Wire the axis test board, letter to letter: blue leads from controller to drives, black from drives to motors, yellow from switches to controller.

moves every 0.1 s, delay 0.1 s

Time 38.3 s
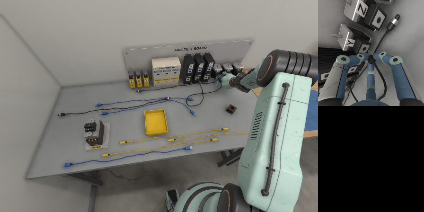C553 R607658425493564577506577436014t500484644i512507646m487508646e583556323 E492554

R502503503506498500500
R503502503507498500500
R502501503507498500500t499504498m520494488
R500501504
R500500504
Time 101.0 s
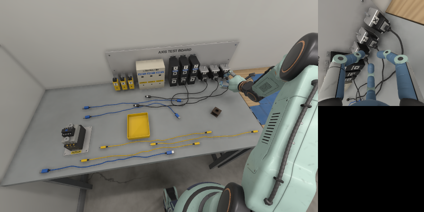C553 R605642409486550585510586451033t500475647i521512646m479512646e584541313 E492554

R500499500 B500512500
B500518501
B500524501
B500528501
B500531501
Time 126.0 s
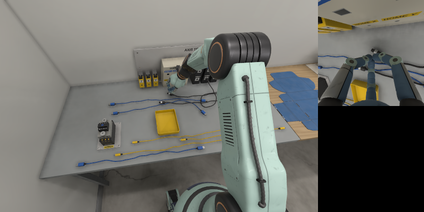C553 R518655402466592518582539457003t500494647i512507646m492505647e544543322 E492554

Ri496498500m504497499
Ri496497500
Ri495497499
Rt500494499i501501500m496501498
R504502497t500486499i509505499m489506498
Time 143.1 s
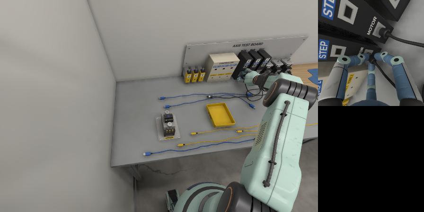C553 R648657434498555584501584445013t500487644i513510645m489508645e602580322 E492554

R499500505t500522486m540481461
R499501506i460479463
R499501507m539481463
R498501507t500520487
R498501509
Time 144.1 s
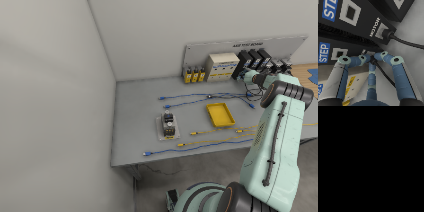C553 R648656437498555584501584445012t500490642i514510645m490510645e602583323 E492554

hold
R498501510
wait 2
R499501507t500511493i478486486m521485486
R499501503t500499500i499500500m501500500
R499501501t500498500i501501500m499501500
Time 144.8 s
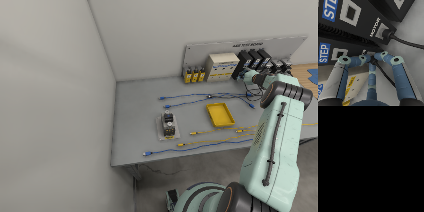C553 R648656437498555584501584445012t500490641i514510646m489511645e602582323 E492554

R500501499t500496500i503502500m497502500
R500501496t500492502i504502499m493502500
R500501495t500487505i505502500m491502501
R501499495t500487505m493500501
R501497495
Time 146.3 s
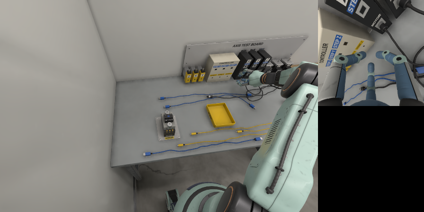C553 R632646416469568566530573439026t500479646i518510646m482511646e602563316 E492554

R479498488492475495500t500509497i489494495m511493495
R479498489492475494500t500497502i504502502m496502502
R478498489492476493500
R478499489493476492500
R477499490495475492500
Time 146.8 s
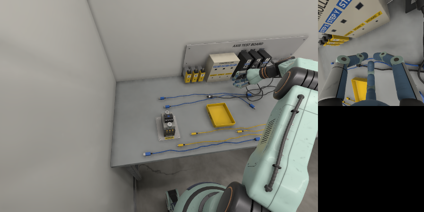C553 R620646408453581536564559451021t500481647i516509646m484509646e599567320 E492554

R477499490495475492500
R476500490496476492500
R474501488497476491500
R469504485498479492500
R464507483498482493500
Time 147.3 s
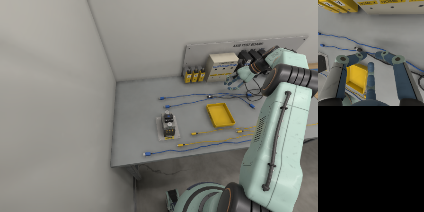C553 R606646401457590509588544483024t500480647i517510646m483510646e590563324 E492554

R468513485499489496500
R475519488
R487520494
R493517498
R498509500
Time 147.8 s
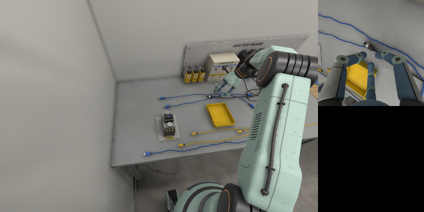C553 R594655395461592503592539495024t500480647i517510646m483510646e583558324 E492554

R499503500
R500500500
hold
hold
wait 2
R497504502500499500500
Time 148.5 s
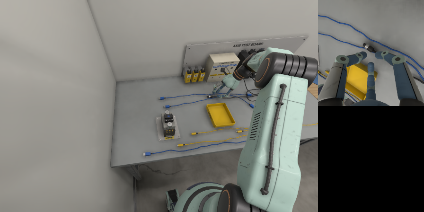C553 R593657395461592503592539495024t500480647i517510646m483510646e583558324 E492554

R493509505500498499500
R492512505499497499500
R492513503
R494512501500499500500
R496509500
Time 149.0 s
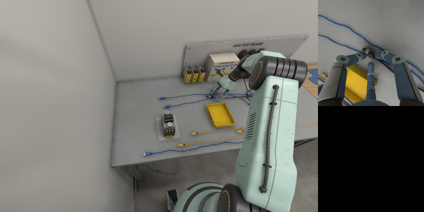C553 R589663397462592500592538497024t500480647i517510646m483510646e582563327 E492554

R498507500
R499506500
hold
hold
R499502500
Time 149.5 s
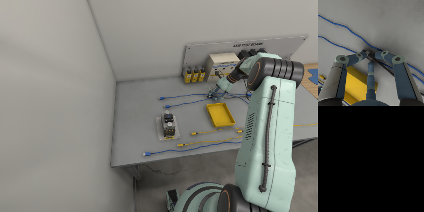C553 R589665397462592501592538498024t500480647i517510646m483510646e582564328 E492554

R497503500
R495503500
R495503500
R495503500t500499500
R496502500i496498500m504498500
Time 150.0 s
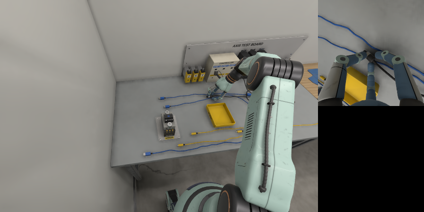C553 R587665397461592501592539498024t500480646i517510646m483510646e581563328 E492554

R496502500
R496502500i496498500m504498500
R497502500i495498500m499500500
R497502500t500502499i496498498m504498498
Rt500505498i493496496m508496496
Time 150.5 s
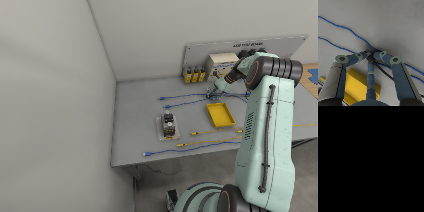C553 R586665397461592501592539498020t500480646i514508647m484509647e580563328 E492554

R498501500
Rt500505499m509495496
Rt500506498i492496495m509495495
R500499500t500507498i491495495m510494495
R500497500
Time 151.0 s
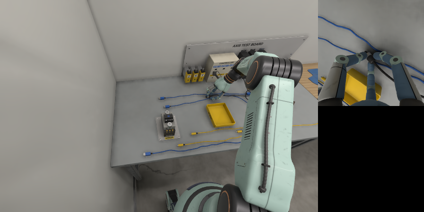C553 R585665397461592501592539498018t500481646i514507646m486508646e580562328 E492554

R500494501
R499491501
R499485500i490496495m510494495
R500479499
R500475500
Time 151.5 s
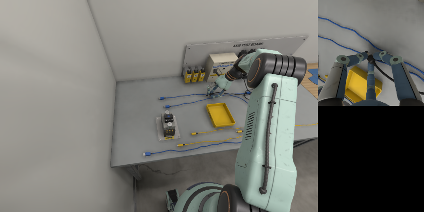C553 R585658397462592501592538498017t500482646i514507646m486508646e579558326 E492554

R500475500
R500484500
hold
hold
hold
B500498500
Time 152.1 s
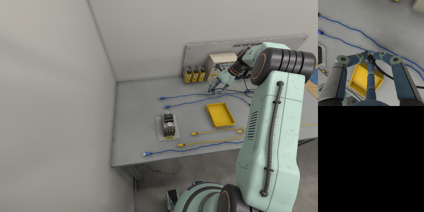C553 R585651397462592501592538498017t500482646i514507646m486508646e578555324 E492554

Ri489497495 B500494500
B500488500
B500482500
B501476500
Rt500503498i493499497m507496496 B501472499
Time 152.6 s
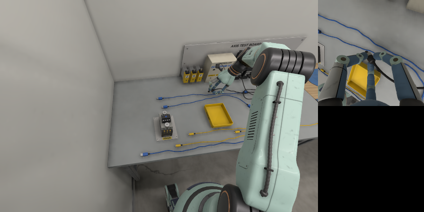C553 R585651397462592501592538498016t500482645i513507646m486508646e580555325 E492554

Rt500503499 B501469499
B501467500
B501466500
Rm508497497 B500466499
B500467499
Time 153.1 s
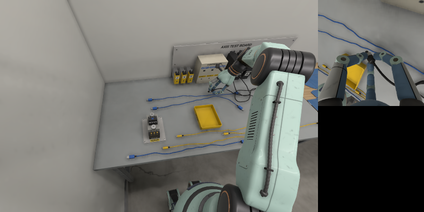C553 R585651397462592501592538498017t500482646i513507646m486507646e581555325 E492554

B501470500
B501473500
B501478500
B500485500
B500491500
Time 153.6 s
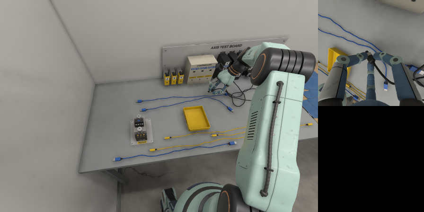C553 R585651397461592501592539498017t500482646i513508646m486508646e578555324 E492554

Rm509497496 B500496500
hold
hold
hold
hold
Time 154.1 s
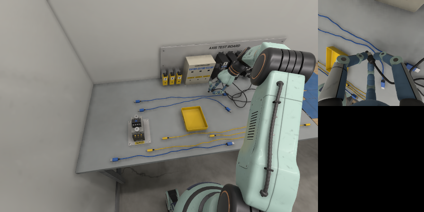C553 R585651397462592501592538498017t500483646i513508646m486508646e579555324 E492554

hold
R512495503t500506497i489496495m513494493
R525491506500502501500t500509495i485494492m517492490
R537492508500510504500
R543495510501518506500
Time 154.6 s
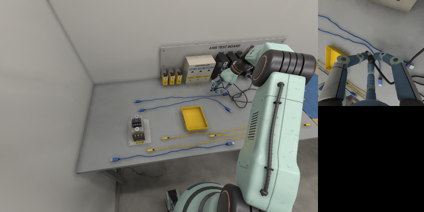C553 R592649399460592502592540495015t500484644i513507646m487508646e584559325 E492554

R541498509502523508500t500507497i485494492
R536499507503526509500t500509496i483493490m519492489
R532500506504526509500t500510495i480492489m521490488
R532500505505527508500t500512494i478491487m523489486
R532501505506527507500
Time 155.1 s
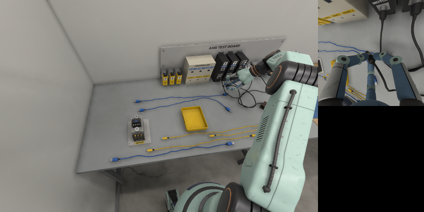C553 R613648403452584526573554459014t500485644i513507645m487507646e597563320 E492554

R532501505506527507500
R530502506507526507500
R530502506508526506500m523490485
R530503506508527505500
R530505507509527504500
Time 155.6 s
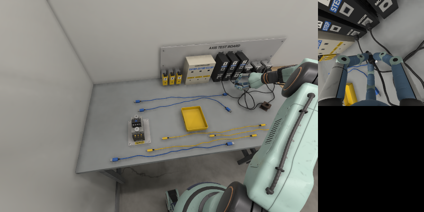C553 R630648408464573558538569438014t500485644i512507645m487507646e602559314 E492554

R529511511509525503500
R526517517508523502500
R515518527505516501500
R503515534503508500500
R497510530
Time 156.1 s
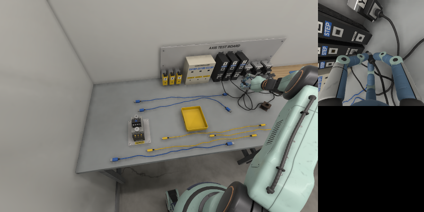C553 R643655418487563577510578438014t500485644i512507645m487507646e603567317 E492554

R496506522
R497501512
R499500504500500499500i478492487m524491485
hold
hold
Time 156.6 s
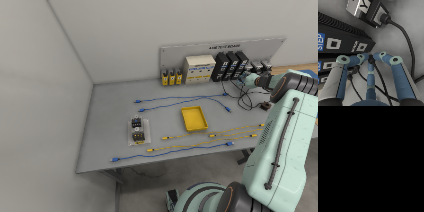C553 R642657426488562577510578438014t500485644i513507645m487508646e602572320 E492554

hold
hold
hold
R499500503503499500500
R498501506507498500500t500510495i477492487
R498501507508498501500
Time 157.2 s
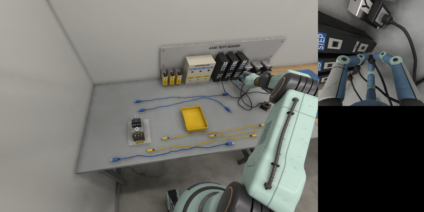C553 R641657427487558580511581443014t500485644i513507645m487508646e603574320 E492554

R499501507507499501500
R500500507
R499500505502500500500
R499500504
R499500504
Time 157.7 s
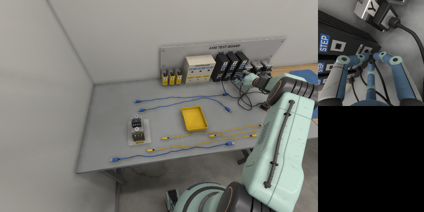C553 R641657430486553584510585448014t500485644i513507645m487508646e603577321 E492554

R499500504
R499500504
R499500505t500507497i479494489m522492487
R499500506t500508496i477493487m523491486
Rt500509496i476492486m524490485
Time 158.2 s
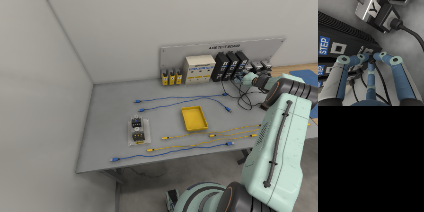C553 R641657432486553584510585448014t500486644i512508646m487509646e603579322 E492554

hold
hold
Rt500517490i467486475m534484473
R499501503t500523485i462482465m539480463
R499501505i461481464m539480462
R498501505m540480462
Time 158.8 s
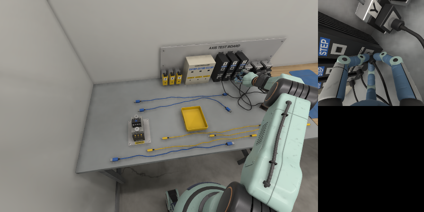C553 R641657433486553584510585448012t500488643i512508645m488509645e603580322 E492554

R498501506
R498501507m539480463
R498500508t500521487m538480465
R497500509
R497501510t500520488i461482466
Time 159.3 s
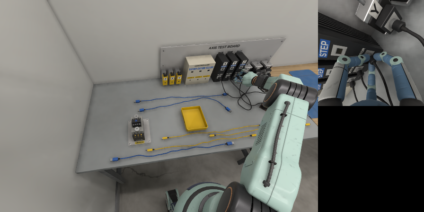C553 R641657434486553584510585448012t500489642i512509645m488510645e603581322 E492554

R497501511t500523484i464477466m536476466
R498500509
R498500511
hold
hold
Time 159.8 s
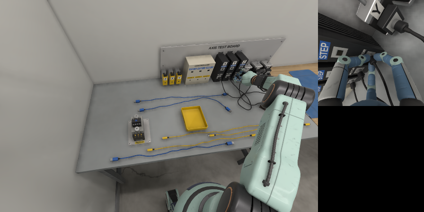C553 R641656435486553584510585448012t500489642i512509645m488510645e603582323 E492554

R498501507t500517490i471481477m530481477
R499501504t500506497i489493494m512493494
R499501502t500499500i500501500m499500500
R499501500t500497500i502501500m498501500
R500501498t500495500i503502500m497502500
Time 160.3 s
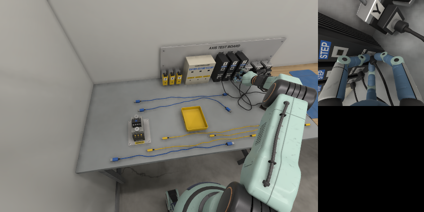C553 R641656434486553584510585448016t500487642i514510646m486511646e603581322 E492554

R500501496m497502500
R500499495
R501497495i502501500m498501500
R501492490499500500500t500497502i504501500m497501500
R500487484498501501500t500495503m496500500
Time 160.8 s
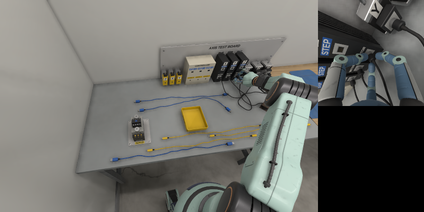C553 R641655431486553584510585448024t500483642i517512646m482513646e603576321 E492554

R493484478495504503500t500494504i504501501m497500501
R483484473492508506500t500495503m498500501
R473487474490514507500i502500501
R467491475488519507500t500504500i497497500m504497500
R464495477487522507500t500505500
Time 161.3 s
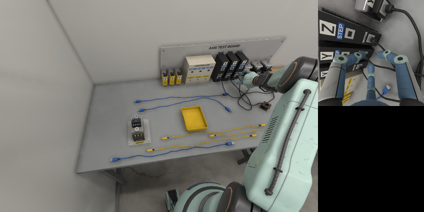C553 R631648418497563577490577437031t500477647i521512647m480512647e593552316 E492554

R463497480487523506500t500505500i496497500m504497500
R461498481488524504500t500504500i496498500m504497500
R460499480489524502500t500505500i496498500m504497500
R457500479489525500500t500505500i496498500m504497500
R456501479490525499500t500505500i496498500m505497500
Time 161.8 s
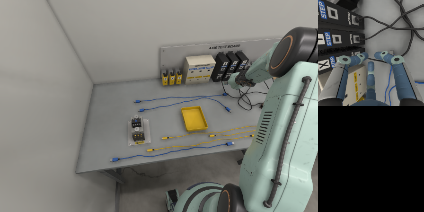C553 R611647407523578558455561435016t500486647i515509647m486508647e572536314 E492554

R453503477491523499500t500505500i496498500m505498500
R454507477491519499500t500505500i496498500m505498500
R465515483492512499500t500505500i496497500m505497500
R479523490494505499500t500505500i496497500m505497500
R490524496496502500500t500504500i496497500m505497500
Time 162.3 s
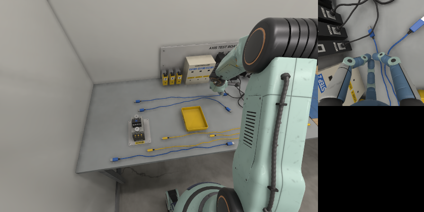C553 R591653396538584538439554442002t500493647i509505647m492505647e558535316 E492554

R496519499i495497500
R499511500t500502499i496498499m502498498
Rt500506498i494497497m507495496
R500500500t500506497
hold
Ri495497497m507495496
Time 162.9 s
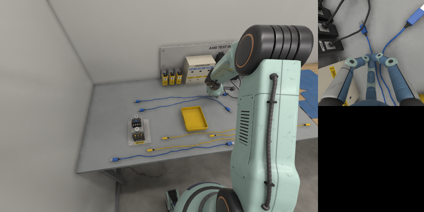C553 R590659396538585536438553442000t500494647i507504647m494504648e557538318 E492554

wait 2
R502505503m507496496
R505509506500500499500
R506511507m506496496
R505509507t500504497
R504508505
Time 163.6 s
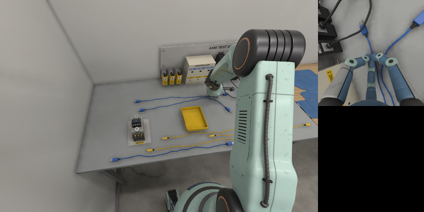C553 R593663399539585536439553442000t500494647i507504647m494505648e559543321 E492554

R503506504
R502505502
R501503501m506497497
hold
Rt500512494i486492491m515491490
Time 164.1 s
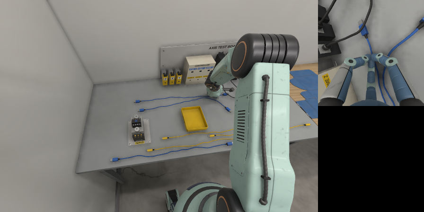C553 R593665400539585536439553442000t500494647i507504647m494504647e559545323 E492554

Rt500519488i477487482m524486481
Rt500523486i474485478m527484477
Rt500522486
R500501500i475485480m527483478
R500503500
R500503501
R500503500
R498503500i475485479
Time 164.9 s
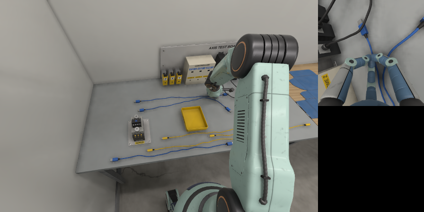C553 R593666400539585537439553442000t500495646i506504646m496504647e559545323 E492554

R494503500t500522486
R489503500
R484503500
R481502500
R480502500
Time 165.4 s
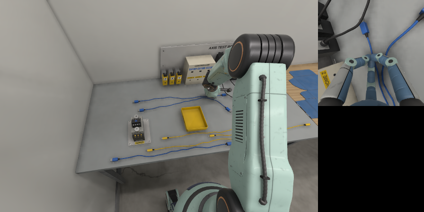C553 R588666400539584537439554442000t500494647i506503646m496503646e556545323 E492554

R479503500
R480503499
R482503499
R486503499
R489503500
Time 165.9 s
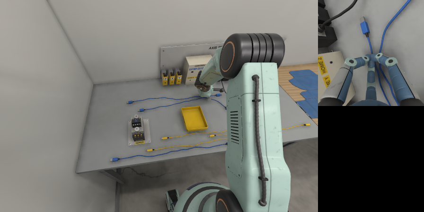C553 R579666400539584537439554442000t500494647i506503646m496503646e551544323 E492554

R491503500
R494503500
hold
hold
hold
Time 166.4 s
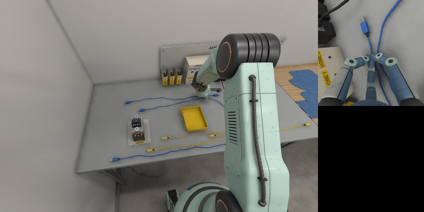C553 R576666400539584537439554442000t500494647i506503646m496503646e550545323 E492554

R499501499
R499499499
R499497500
R500494500500501500500t500522486i475486480m526484478
R501491500501504499500t500513491i483490487m517489485
R502491500502508498500t500496497i499500496m500499495
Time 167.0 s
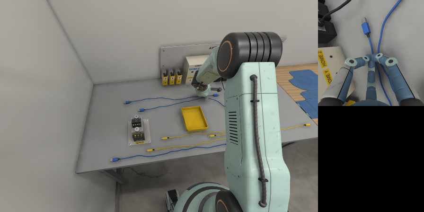C553 R576664400540584536438554443000t500495646i506504646m495504647e549543322 E492554

R502492500503514496500t500485500i511507500m487506499
R502494501504519494500t500484501i513508501m486508501
R503495501504521493500m488507502
R503496501504522493500i506503501m494503501
R504497501503521493500t500499500
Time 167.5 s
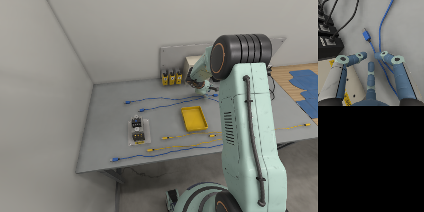C553 R578660399557578526429563468026t500478647i518511646m482511646e544548325 E492554

R504499501502519493500
R505500501501516494500
R505500501501513495500
R505499500500509496500
R505499500500504498500
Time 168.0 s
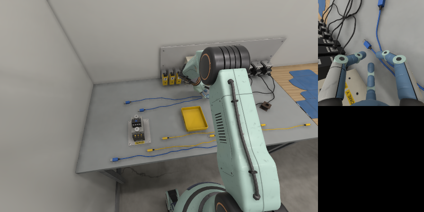C553 R581659399570571509430571492028t500478647i519511646m481511646e542557329 E492554

R504500500500502499500
hold
hold
hold
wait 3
R507503501500499500500
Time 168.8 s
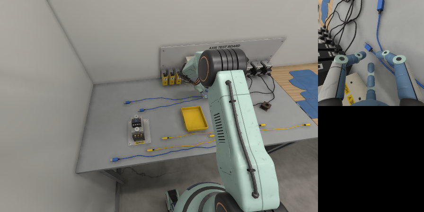C553 R582659399571570506431572494028t500478647i519511646m481511646e542558330 E492554

R514505502
R519506502
R518507501500499500500
R515509501
R512509501
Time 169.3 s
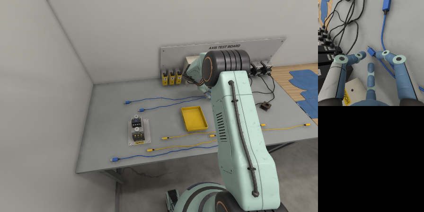C553 R590662400571570507431572492028t500478647i519511646m481511646e547560331 E492554

R510508501
R508507501501499500500
R505505501
R502503500t500505500i496498500m504498500
R500503500
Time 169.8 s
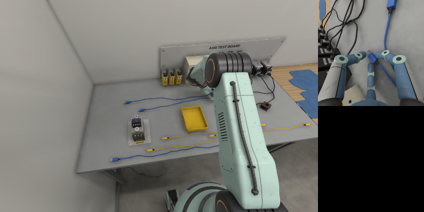C553 R594665401571570508431572492027t500478647i519510646m481510646e549562332 E492554

R500504500t500505500
R500504500t500505500i496499500m504499500
R500504500t500505500i496500501m503499501
R501504501t500505500i496500501m503500501
Rt500505500i500503501m499503501
